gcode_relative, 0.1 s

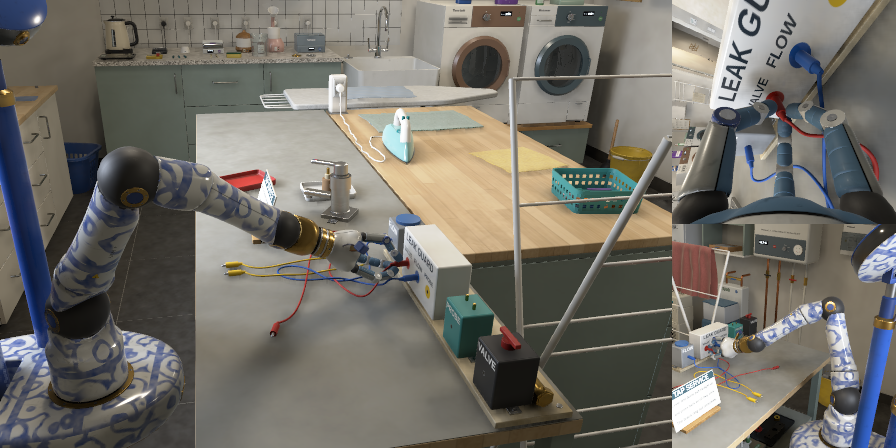R 676 58 56, 92 5 -39, -39 -1 -92, 11, tips 0 -18 147, 9 6 145, -9 6 145. Base. Camera 390 -1007 634, 14 90 -41, 99 -15 2

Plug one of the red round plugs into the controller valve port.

G91 G1 X-3.7 Y-1.2 Z-0.2 A-0.3 B2.9 C-0.1 S26.8
M100 (middle) -2.0 0.4 -0.3
